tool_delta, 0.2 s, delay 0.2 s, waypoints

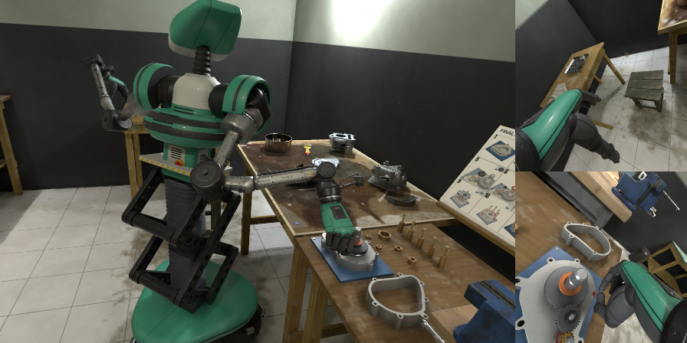R 254 533 718, 1 100 -1, 28 -1 -96, 0, tips 17 36 106, 19 53 108, 7 45 65, -10 42 58, -22 42 52. L -686 355 1649, 0 100 0, -50 0 -86, 96, tips 15 12 123, 21 -106 124, 4 -106 125, -13 -107 122, -28 -104 102. Base. Camera 581, 2 39 92, 100 -6 0

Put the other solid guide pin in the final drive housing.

R501501503494500500501t501504498i501497498m500500500r501499501l500500500 L500500499499500500500 B501500500
